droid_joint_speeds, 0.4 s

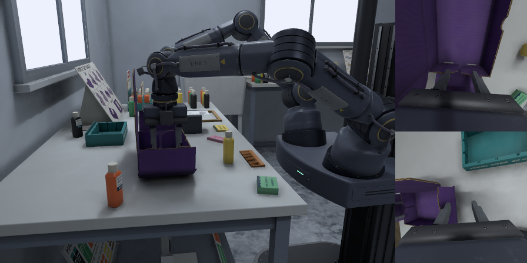R joints 2 36 -3 74 5 52 -7, 620 -217 108, 31 34 -89, 0 -94 -35, 50. L joints 3 58 41 59 -53 85 -54, 601 96 79, 0 0 -100, -100 0 0, 52. Torso joints 395. Base. Camera 663 909 353, -17 -95 -27, -98 18 0

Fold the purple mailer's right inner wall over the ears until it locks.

[-0.23, 0.04, 0.03, 0.15, 0.02, -0.28, 0.25, 0.54, 0.00, 0.00, 0.00, 0.00, 0.00, 0.00, 0.00, 0.52, 0.000, 0.000, 0.000, 0.000]
